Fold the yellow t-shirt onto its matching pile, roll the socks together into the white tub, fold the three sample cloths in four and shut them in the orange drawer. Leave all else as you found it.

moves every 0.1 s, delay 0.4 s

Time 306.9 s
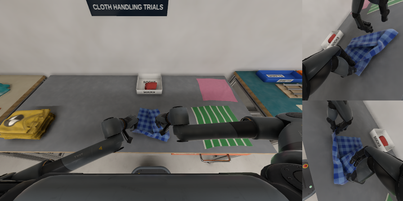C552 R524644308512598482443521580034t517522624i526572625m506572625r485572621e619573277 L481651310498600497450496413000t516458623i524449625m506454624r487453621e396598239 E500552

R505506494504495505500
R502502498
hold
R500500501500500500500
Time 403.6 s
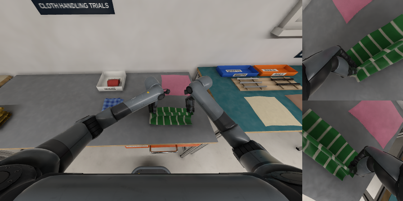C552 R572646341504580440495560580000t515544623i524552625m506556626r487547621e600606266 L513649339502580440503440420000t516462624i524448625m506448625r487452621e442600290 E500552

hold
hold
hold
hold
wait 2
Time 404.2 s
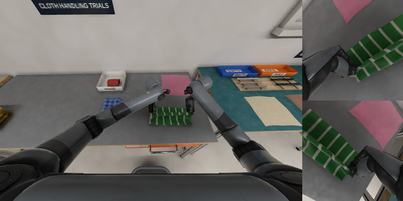C552 R572646341504580440495560580000t515544623i524552625m506556626r487547621e600606266 L513649339502580440504440420000t516462624i524448625m506448625r487452621e442600290 E500552

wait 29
R500502504498500499500 L500501504498501500500
R500504508497501499500 L500503509497501500500
R500506512496501500500 L500505513496501500500
R500507513495501500500 L500506513494501500500
R500507513494501500500 L500506513494501499500
R500508513494501499500 L500507512494500499500
R500509513494500499500 L500508512494500500500
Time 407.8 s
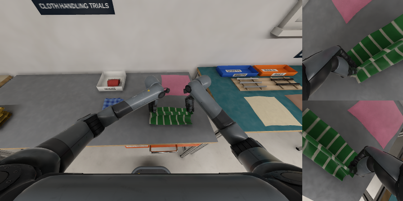C552 R572647343504578438496562578000t514544623i524552625m506556626r487547621e599605268 L512650342502578438503438422000t516462624i524448625m506448625r487452621e444599292 E500552

R500508511494500500500 L500508512495500500500
R500507509495500500500 L500508510496500500500
R500506507497500499500 L500506507496500500500
L500503503
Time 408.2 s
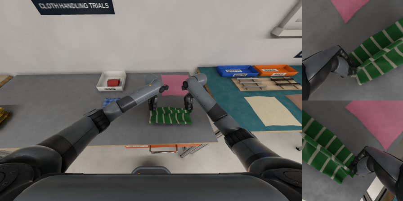C552 R572651348503572431498570572000t514544623i524552625m506556626r487547621e595603276 L512653347502572431502431428000t516462624i524448625m506448625r487452621e450595295 E500552

R500501501500500500500
L500500500
hold
L500500500
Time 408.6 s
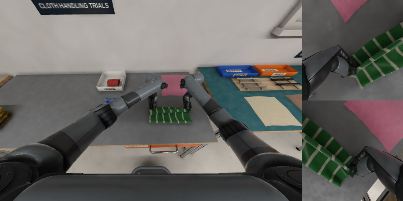C552 R572653352503567426498574567000t514544623i524552625m506556626r487547621e590600283 L512656351501567426502426433000t516462624i524448625m506448625r487452621e457591298 E500552

hold
hold
hold
hold
Rt507533481i498477488m500485492r500501500 Lt503478492i499513495m500506497
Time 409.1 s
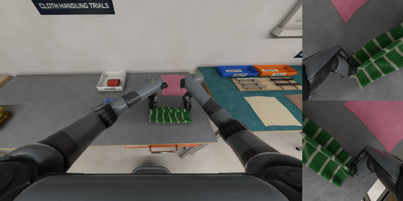C552 R572654352503567426498574567000t514544623i524552625m506556626r487547621e590599284 L512656351501567426502426433000t516462624i524448625m506448625r487452621e458590298 E500552

R500499500t505520490i499488495m500493495r499507501 Lt502487495i500505498m500499498r499494500
Rt503496498i501505499m500506498r498517502 L500500500499500499500t501503498i501491500m500489499r498482502
Rt502481501i502516500m500511498r498520501 L500499500t501514499i502483499m500485499r498482500
R500499500t503478501i502518500m500513499r499513499 L500499500500500500500t500517500i502482500m500485500
R499498501t502481501i501515499r499508498 L500499500t500512501i501488500m500491501r499492499
R499496503t500493500i501505499m500504500 L500497502i500496499
R499495504 L500495504501500500500i500500499
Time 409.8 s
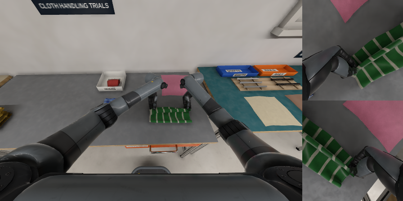C552 R572653352503567426498574567000t514542622i524555625m506559625r486559623e590599284 L512656351502567426501425433002t517462623i524444625m506441624r486441622e458590298 E500552

R500494505501500501500 L500494506
R500493506502500501500t500501500 L499493507502500500500
R500492507503500500500 L500492506503500500500
R500492506504500500500 L500492506504500500500
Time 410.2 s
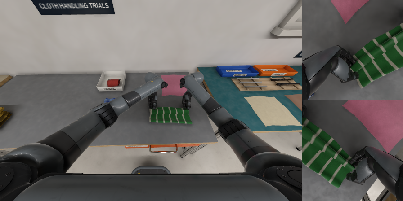C552 R572652353503567426498574567032t517522623i526571624m506571624r485570621e590599284 L512655352502567426501426433031t517477624i526430624m506430625r485430621e458590299 E500552

R500492506506500500500 L499491506505500500500
R500491506507500500500 L500491506507500500500
R499490507508500500500 L499491507508500500500
R499491507508500500500 L500491506508500500500
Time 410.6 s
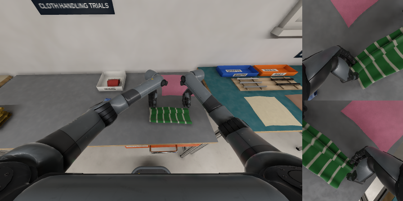C552 R571649356503570428497572569031t517523623i526570624m506571624r485570621e590598286 L512652355502570428502428430031t517477624i526430624m506429625r485430621e458589299 E500552

R500494504 L500494504505500501500e493499500
L500498501e497497502
R500500500500500500500 L500499501500500500500
L500500500
